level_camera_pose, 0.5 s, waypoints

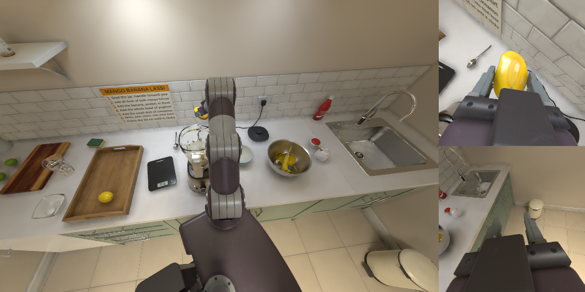R 628 476 -93, 78 47 41, 47 0 -88, 51. L -110 583 726, -45 71 55, 77 -1 64, 70. Base. Head 62 52. Camera 1776, 0 79 62, 100 0 0
R657619227578547541547500412051 L473646431455571555577499564070 B500500500 E500500

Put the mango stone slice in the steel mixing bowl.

L472645431455571555577498564064 B614457500
